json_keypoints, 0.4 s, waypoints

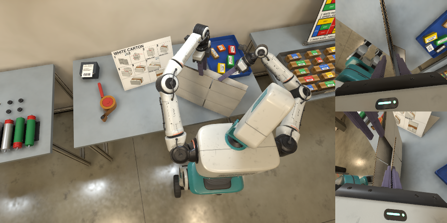R 495 -52 296, -12 65 -75, 73 -46 -51, 3. L 516 65 357, -14 -19 -97, 85 -53 -2, 36. Base. Camera -154 318 1264, 42 -4 -91, -6 -100 1
{"right": {"points": [509.5, -130.3, 386.5, 487.1, -47.1, 302.2, 503.9, -57.6, 290.5]}, "left": {"points": [532.4, 87.3, 473.5, 539.4, 49.7, 356.3, 491.7, 79.5, 357.4]}, "base": [0.0, 0.0, 0.000]}

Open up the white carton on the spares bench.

{"right": {"points": [508.0, -134.2, 378.9, 487.5, -50.7, 294.6, 501.8, -60.0, 284.2]}, "left": {"points": [526.0, 76.7, 467.1, 532.6, 39.1, 349.9, 485.3, 69.7, 351.0]}, "base": [-0.2, -0.1, 0.000]}
